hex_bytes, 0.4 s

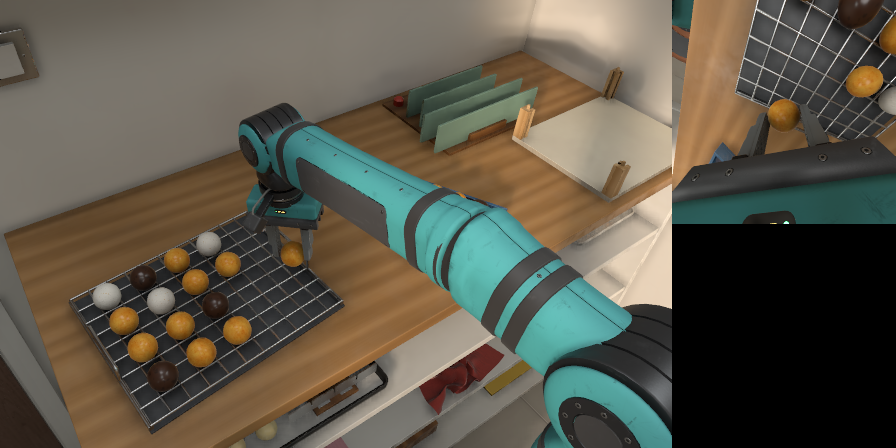R -58 691 664, 8 100 -2, -97 9 21, 43. Camera 781, 1 69 73, 100 -2 0

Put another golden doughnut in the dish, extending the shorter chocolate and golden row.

53145E7B693B8369159D5
